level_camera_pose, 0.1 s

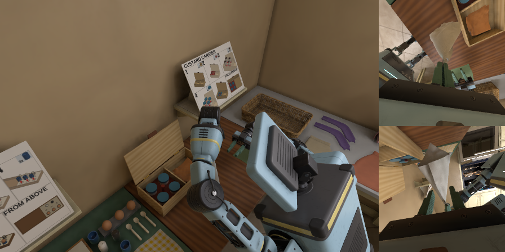R 229 910 859, -64 16 -75, 76 1 -64, 37. L 118 772 736, 17 99 3, -12 -1 99, 2. Base. Camera 1141, 0 65 76, 100 0 0
R557728465436516425576501436037 L529693434517599503488499599002 B500500500

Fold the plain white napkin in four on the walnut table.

R557729464438517424578501437034 L529693434517599501499499600005
